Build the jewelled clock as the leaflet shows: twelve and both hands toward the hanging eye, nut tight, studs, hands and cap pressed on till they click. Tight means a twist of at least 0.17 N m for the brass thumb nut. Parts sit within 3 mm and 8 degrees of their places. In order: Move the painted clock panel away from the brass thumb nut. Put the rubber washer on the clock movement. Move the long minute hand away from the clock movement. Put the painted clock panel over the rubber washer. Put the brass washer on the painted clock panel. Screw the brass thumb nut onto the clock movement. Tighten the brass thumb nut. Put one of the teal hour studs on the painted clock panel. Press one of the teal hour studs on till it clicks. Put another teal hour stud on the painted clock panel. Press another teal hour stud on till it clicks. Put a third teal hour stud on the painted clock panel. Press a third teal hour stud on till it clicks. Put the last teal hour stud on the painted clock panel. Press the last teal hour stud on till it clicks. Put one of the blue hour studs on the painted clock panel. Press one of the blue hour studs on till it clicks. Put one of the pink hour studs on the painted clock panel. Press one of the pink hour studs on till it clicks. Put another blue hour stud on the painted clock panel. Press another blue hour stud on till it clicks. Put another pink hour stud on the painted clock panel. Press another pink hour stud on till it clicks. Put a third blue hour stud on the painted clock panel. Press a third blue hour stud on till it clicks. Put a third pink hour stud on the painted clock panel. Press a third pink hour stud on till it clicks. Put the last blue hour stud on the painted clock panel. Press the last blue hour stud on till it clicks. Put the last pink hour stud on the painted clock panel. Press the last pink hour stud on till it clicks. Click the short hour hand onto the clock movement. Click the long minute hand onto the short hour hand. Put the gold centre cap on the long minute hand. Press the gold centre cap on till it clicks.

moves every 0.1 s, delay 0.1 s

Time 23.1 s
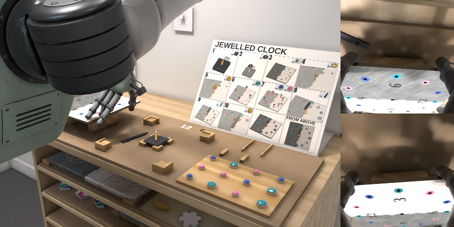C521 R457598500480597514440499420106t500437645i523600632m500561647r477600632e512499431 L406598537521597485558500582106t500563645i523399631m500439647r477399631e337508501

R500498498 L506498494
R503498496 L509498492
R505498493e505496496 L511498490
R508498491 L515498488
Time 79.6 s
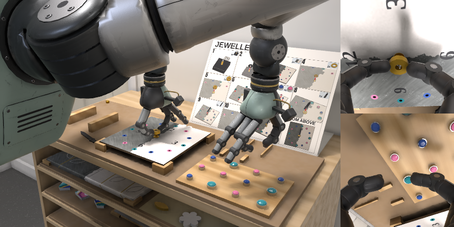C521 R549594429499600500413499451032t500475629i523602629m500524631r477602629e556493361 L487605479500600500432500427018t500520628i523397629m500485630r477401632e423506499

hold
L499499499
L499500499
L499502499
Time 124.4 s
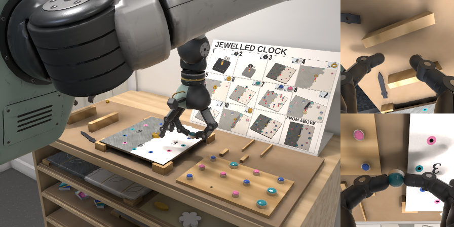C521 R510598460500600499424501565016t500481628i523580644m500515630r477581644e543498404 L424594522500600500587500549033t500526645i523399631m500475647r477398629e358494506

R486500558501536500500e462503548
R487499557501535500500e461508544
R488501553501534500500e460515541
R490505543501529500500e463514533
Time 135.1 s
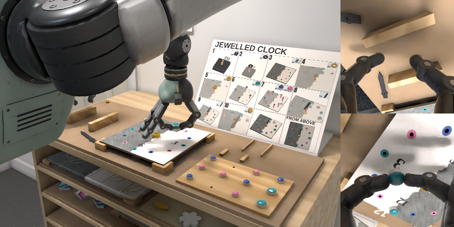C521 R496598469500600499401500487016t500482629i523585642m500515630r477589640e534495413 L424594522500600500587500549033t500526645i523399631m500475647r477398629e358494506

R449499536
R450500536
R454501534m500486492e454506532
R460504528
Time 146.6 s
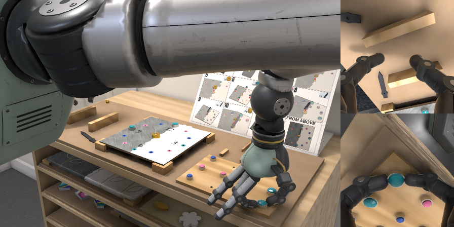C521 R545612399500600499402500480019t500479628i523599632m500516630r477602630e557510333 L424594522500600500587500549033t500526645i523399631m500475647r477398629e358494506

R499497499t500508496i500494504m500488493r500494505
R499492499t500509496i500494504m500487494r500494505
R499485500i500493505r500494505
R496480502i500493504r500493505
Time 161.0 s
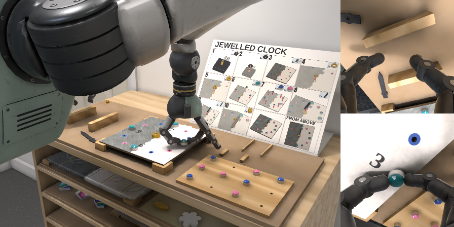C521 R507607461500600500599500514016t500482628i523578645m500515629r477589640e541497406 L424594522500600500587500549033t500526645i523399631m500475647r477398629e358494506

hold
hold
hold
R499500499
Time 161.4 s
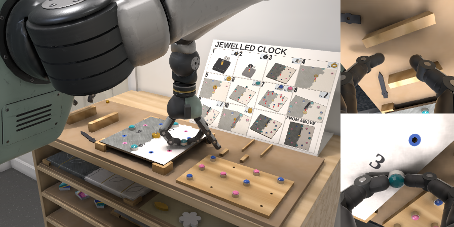C521 R507608461500600500599500514016t500482627i523578645m500515629r477589640e541497406 L424594522500600500587500549033t500526645i523399631m500475647r477398629e358494506

R499499499
R499499499
R500499499500501500500
R500500499
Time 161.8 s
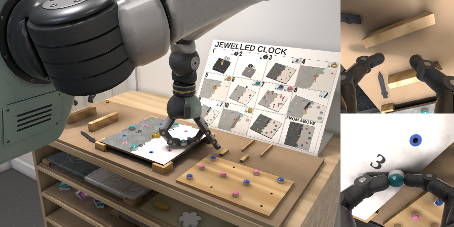C521 R507608461500600500599500514016t500482628i523578645m500515630r477589640e541497406 L424594522500600500587500549033t500526645i523399631m500475647r477398629e358494506

R500501499500500500500
hold
hold
hold
Rt500504499m500493497
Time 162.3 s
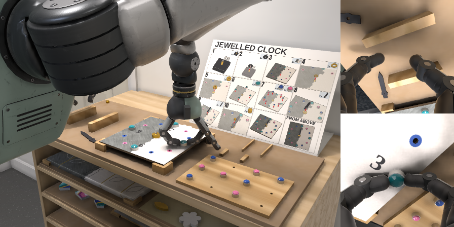C521 R507608462500600500599500514016t500482628i523578645m500515630r477589640e540497407 L424594522500600500587500549033t500526645i523399631m500475647r477398629e358494506

Rt500499500m500499500
Rm500501500
hold
Rt500499499
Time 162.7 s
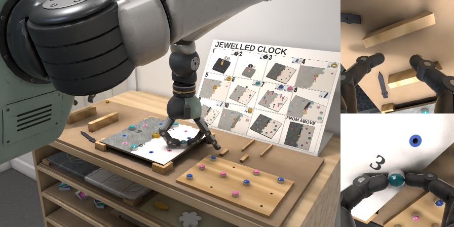C521 R507608462500600500599500514019t500480628i523578645m500517630r477589640e540497407 L424594522500600500587500549033t500526645i523399631m500475647r477398629e358494506

R500499498m500501499
R500493498t500495500i500502499m500505499r500501499
R501487499t500495500i500512494m500506500r500507495
R508488500500499500500t500497501i500517491r500508494
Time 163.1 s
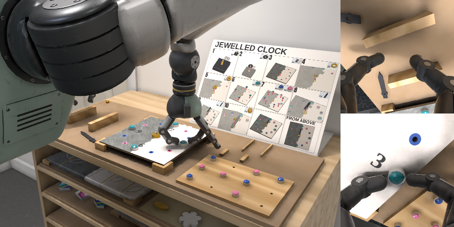C521 R507605462500600500599500514026t500477628i523582643m500521629r477590639e541496406 L424594522500600500587500549033t500526645i523399631m500475647r477398629e358494506

R514494500i500514492m500502501r500508494
R514500500t500500501i500511492
R509504500r500504497
R504507499i500507494r500504496
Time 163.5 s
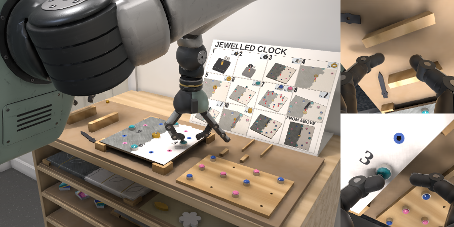C521 R512605462500600499599500515030t500475629i523597634m500523630r477598634e542496404 L424594522500600500587500549033t500526645i523399631m500475647r477398629e358494506

R501508499i500504497r500504496
R500510499i500504496r500504496
R501513499
hold
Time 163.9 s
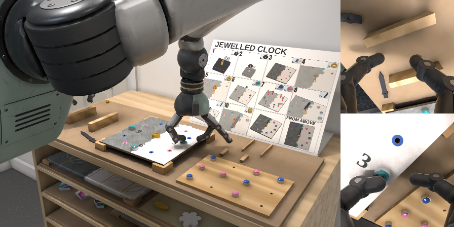C521 R512606462499600500599501515028t500477625i523601630m500523630r477602630e542497405 L423594522500600500587500549033t500526645i523399631m500475647r477398629e358494506

R503510499t500498505
Rt500498506
Rt500498507
R503509498t500497506m500498500
R503504498t500501505m500497500
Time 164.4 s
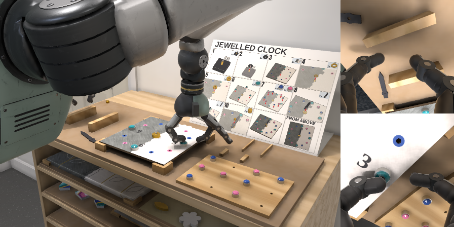C521 R512607462498600500599502515028t500477625i523602629m500523630r477602629e542497404 L424594522500600500587500549033t500526645i523399631m500475647r477398629e358494506

R503499498t500497504m500499500
R504496496500504499500t500503501i500498502m500492496r500498502
R506495493500509499500t500511497i500496504m500482491r500496504
R511496486500519499500t500517492i500494505m500475485r500494505
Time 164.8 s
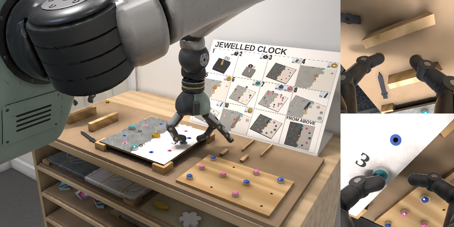C521 R513605462499600499599501511022t500477628i523602630m500517628r477602630e543496403 L424594523500600500587500549033t500526645i523399631m500475647r477398629e358494506

R516499479500528499500t500500502i500502499m500506504r500502499
R520501475500534500500t500494504
R522502475500535500500e515505474
R519503478500531500500
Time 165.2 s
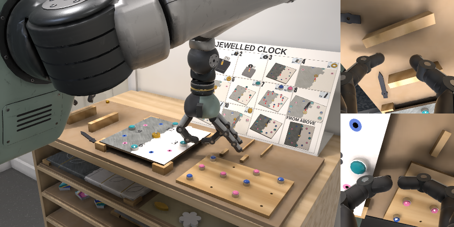C521 R520605455500600500597500474012t500483627i523601631m500512628r477601631e548498395 L424594522500600500587500549033t500526645i523399631m500475647r477398629e358494506

R514502483500524500500
R507501490500513500500
hold
hold
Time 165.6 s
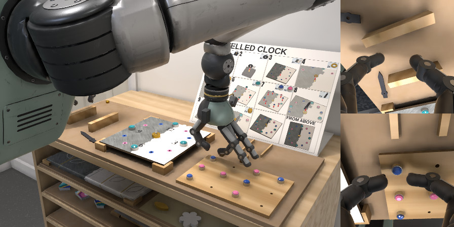C521 R526606448500600500581500441023t500479629i523602629m500519630r477602629e552500387 L424594522500600500587500549033t500526645i523399631m500475647r477398629e358494506

R500500499500500500500
R500501499
R499506499
R499512500499500499500
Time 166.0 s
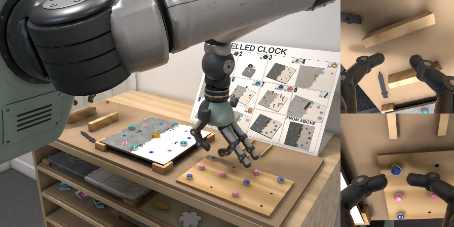C521 R526607448500600500581500441023t500479629i523602629m500519630r477602629e552501387 L424594522500600500587500549033t500526645i523399631m500475647r477398629e358494506

R499515500
R499513500
R499507499
hold
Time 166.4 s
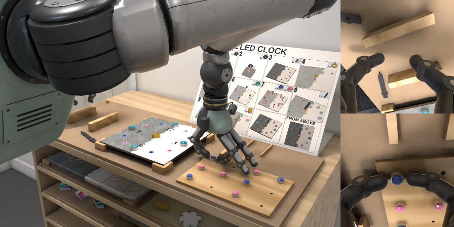C521 R526612448500600499581499441023t500479628i523602629m500519630r477602629e552503389 L424594522500600500587500549033t500526645i523399631m500475647r477398629e358494506

R500501498
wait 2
Rt500500501
R501501497
Rm500501501
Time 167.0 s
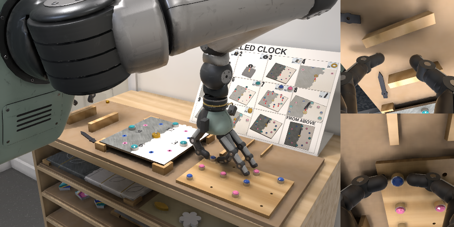C521 R526612448500600499581499441023t500479629i523602629m500519630r477602629e552503389 L424594522500600500587500549033t500526645i523399631m500475647r477398629e358494506

hold
hold
R501501498500501500500t500504500m500497500
Rt500505500m500495500
hold
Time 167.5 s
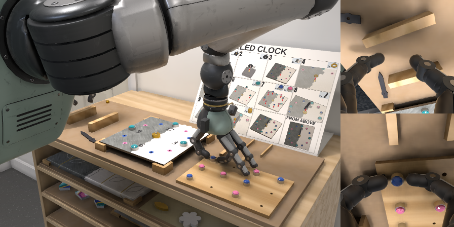C521 R526612448500600499581499441019t500481629i523602629m500517630r477602629e552503389 L424594522500600500587500549033t500526645i523399631m500475647r477398629e358494506

R500501498t500504500m500495500
Rm500495500
Rt500503500
Rt500500499m500498499
Rt500501498i500496503m500496497r500496503
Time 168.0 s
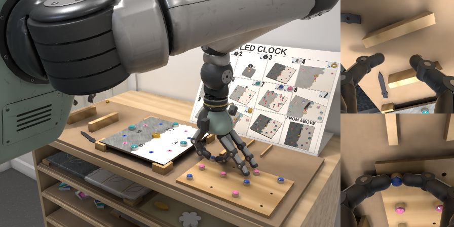C521 R526612448500600499580499441013t500483629i523602629m500514631r477602629e552503389 L424594522500600500587500549033t500526645i523399631m500475647r477398629e358494506

Rt500503498i500494505m500493496r500494505
R500500498i500494505m500494497r500494505
R500496498t500505499i500494505m500494498r500494505
R499491499i500494505r500494505
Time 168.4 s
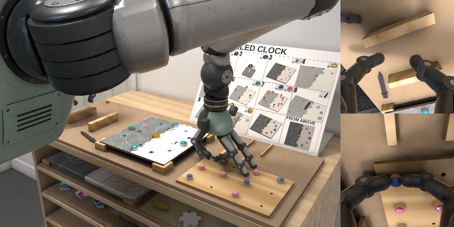C521 R526612448501600499580499441011t500483628i523599632m500512629r477599632e552503389 L424594522500600500587500549033t500526645i523399631m500475647r477398629e358494506

R499483500i500494505r500494505
R497478503501499500500t500502499i500493505m500497499r500493505
R488482518500495500500r500495503
R479491535500491500500i500498501r500499500
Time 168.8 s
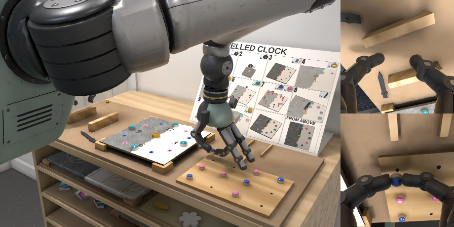C521 R525605449501600500581499442011t500484629i523591638m500513630r477591638e551499391 L424594522500600500587500549033t500526645i523399631m500475647r477398629e358494506

R474497546500489500500i500499500r500499500e474498547
R473500546500489500500r500498501e471499546
R478501536500491500500i500498501
R485502524500494500500
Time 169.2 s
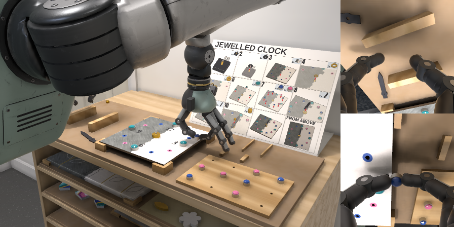C521 R514604468500600499590499455012t500483629i523589639m500513630r477589639e539499409 L424594523500600500587500549033t500526645i523399631m500475647r477398629e358494506

R492501511501497500500
R498500502
Ri500501500
hold
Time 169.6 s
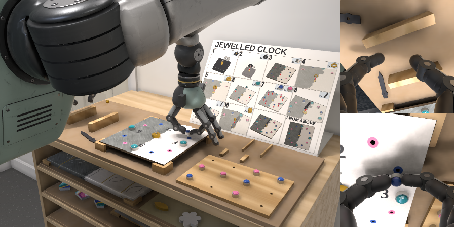C521 R511605473501600499591499459012t500483629i523588640m500513630r477588640e537500412 L424594522500600500587500549033t500526645i523399631m500475647r477398629e358494506

hold
R502502499i500501499
R503506499501500501500
R503507499
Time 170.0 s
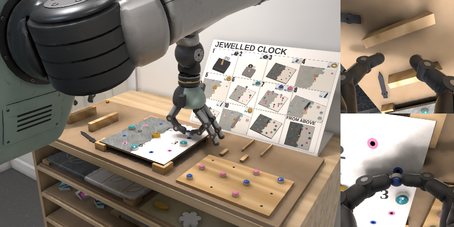C521 R511606473500600500591499459012t500483629i523589640m500513630r477588640e537500412 L424594522500600500587500549033t500526645i523399631m500475647r477398629e358494506

R501506499i500499500
hold
hold
hold
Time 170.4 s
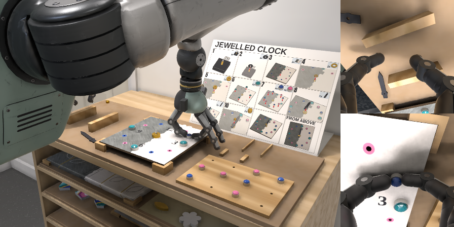C521 R512608474500600500591500459012t500483628i523588640m500513630r477588640e538502412 L424594522500600500587500549033t500526645i523399631m500475647r477398629e358494506

Rt500501500m500498499
Rt500500499m500499500
Rt500499500m500501500
Rt500499500
Rt500499500m500501500
R501498498t500498500m500502500
R501491497t500495500m500505500
R502485497m500504500
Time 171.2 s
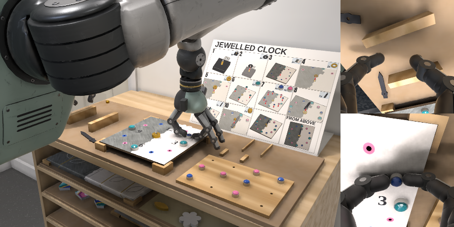C521 R512607473500600500591500459016t500481628i523588639m500515631r477588640e538501411 L424594522500600500587500549033t500526645i523399631m500475647r477398629e358494506

R508489495t500498500i500504498m500503500r500504497
R512498493500499500500i500509494m500502500r500509494
R509505494i500510493r500510493
R504509497i500509493r500509494
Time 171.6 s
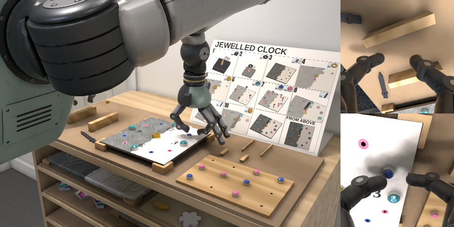C521 R515604472500600500591500460023t500478628i523594636m500519631r477594636e540499408 L424594522500600500587500549033t500526645i523399631m500475647r477398629e358494506

R501511499i500506495r500506495
R501512498t500500502
R501512497
Rt500499505
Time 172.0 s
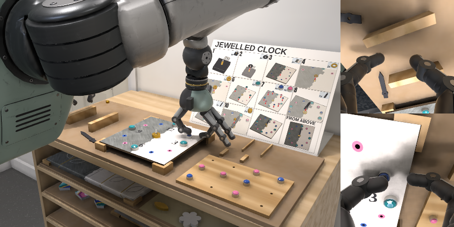C521 R515606472499600501592501460022t500480625i523601630m500519631r477601631e540501409 L423594522500600500587500549033t500526645i523399631m500475647r477398629e358494506

Rt500498506
Rt500497507
R504508497t500496508
R504504497
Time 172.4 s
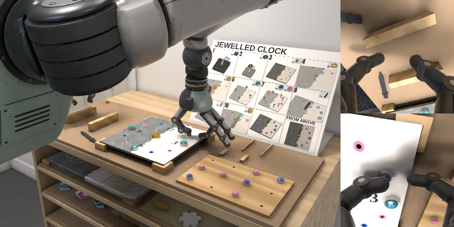C521 R515606472499600501592502460021t500481625i523601630m500519631r477601630e540501408 L423594522500600500587500549033t500526645i523399631m500475647r477398629e358494506

R503499497t500495509
R502495496
R501493493499499499500t500496506
R500495482499495499500t500497503
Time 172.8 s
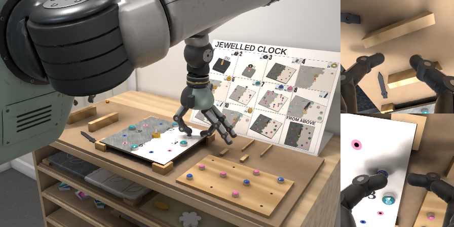C521 R516604471499600500592501461025t500477633i523601630m500519631r477601630e540499407 L424594522500600500587500549033t500526645i523399631m500475647r477398629e358494506

R500497470500490499500
R502498457500486500500t500502496i500501500r500501500
R503499449500483500500t500503495
R503499447500482500500
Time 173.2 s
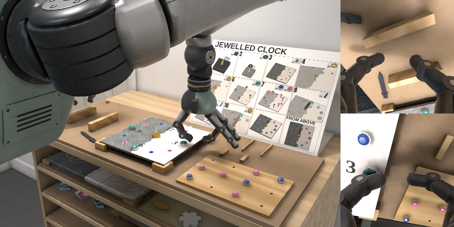C521 R517603457500600500597500476025t500477632i523602629m500519631r477602629e545497399 L424594522500600500587500549033t500526645i523399631m500475647r477398629e358494506

R503500451500484500500e513494466
R501504463499488500500
R500508476499492500500
R500506489
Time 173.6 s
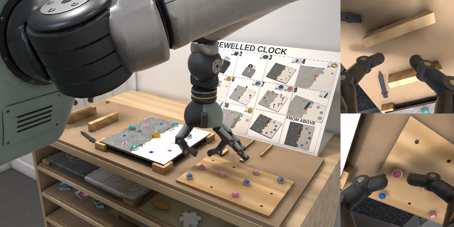C521 R518605437500600500600500499023t500479629i523602629m500519631r477602630e552495383 L424594522500600500587500549033t500526645i523399631m500475647r477398629e358494506

R500502496500499500500
hold
hold
R499507499
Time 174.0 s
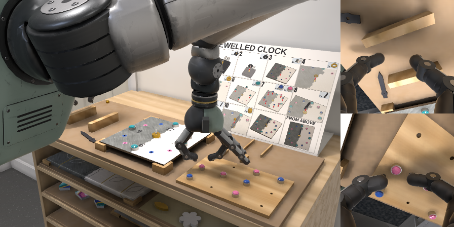C521 R518606437500600500600500500023t500479629i523602629m500519631r477602630e553496383 L424594522500600500587500549033t500526645i523399631m500475647r477398629e358494506

R499514499
R500516499499500500500
R500513499
R499508499
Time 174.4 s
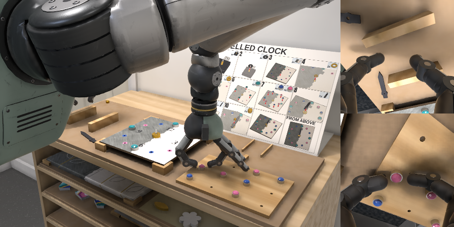C521 R518612437500600499600500500023t500479629i523602629m500519631r477602630e553500385 L424594522500600500587500549033t500526645i523399631m500475647r477398629e358494506

hold
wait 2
Rm500499501
Rt500503501m500496501
hold
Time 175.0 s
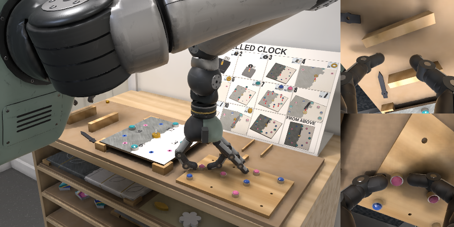C521 R518612437500600499600500500022t500479629i523602630m500519630r477602630e553500385 L424594522500600500587500549033t500526645i523399631m500475647r477398629e358494506

Rt500504500m500495500
Rt500504500m500495500
R500502499500501500500m500495500
Rt500503500m500495500
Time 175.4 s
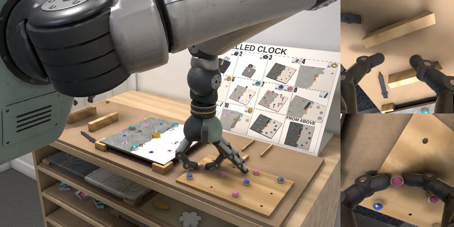C521 R517612437500600499600500500014t500483629i523602630m500515630r477602630e553500386 L424594522500600500587500549033t500526645i523399631m500475647r477398629e358494506

R501502498500500500500t500501500m500501500
Rt500500499m500497499
R500501498t500502498i500496503m500495497r500496503
R500497498t500504498i500494505m500492497r500494505
R500492498i500494505m500493497r500494505
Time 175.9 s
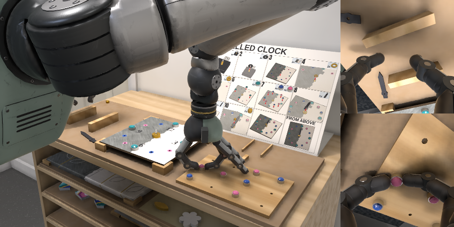C521 R518612437500600499600500500013t500483628i523601630m500513630r477601630e553500385 L424594522500600500587500549033t500526645i523399631m500475647r477398629e358494506

R499484499i500494505m500495498r500494505
R496479502t500502499i500494505m500497499r500494505
R485483512t500502500i500493505m500498500r500493505
R473490523i500497502m500498499r500497502
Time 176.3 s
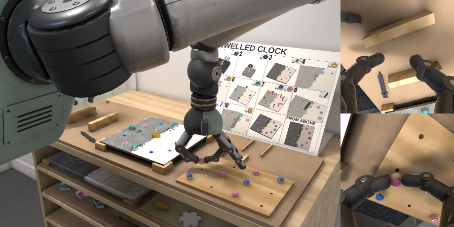C521 R516605438500600499600500499012t500483628i523594637m500513630r477594637e551496386 L424594522500600500587500549033t500526645i523399631m500475647r477398629e358494506

R465495530i500500499r500500499e480495541
R462498532t500502499i500500499r500500499
R468501526t500503499i500498501m500496499r500498501
R478503517
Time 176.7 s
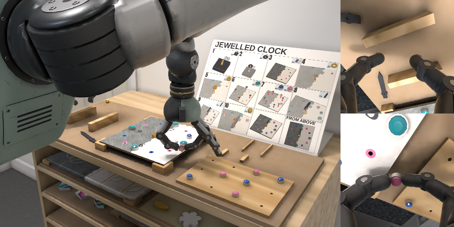C521 R501604451500600499600500500012t500483629i523591638m500513630r477591638e542495403 L424594522500600500587500549033t500526645i523399631m500475647r477398629e358494506

R489502507
R497500501
hold
hold
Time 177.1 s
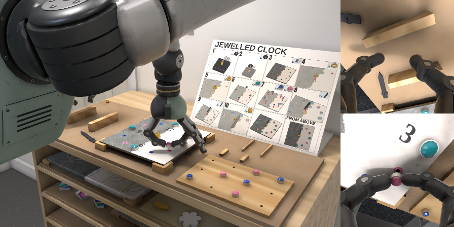C521 R497605454500600499600500500012t500483629i523589639m500513631r477589639e540496406 L424594522500600500587500549033t500526645i523399631m500475647r477398629e358494506

R501503499501499500500
R502506500
R502507499501500500500
R501505499
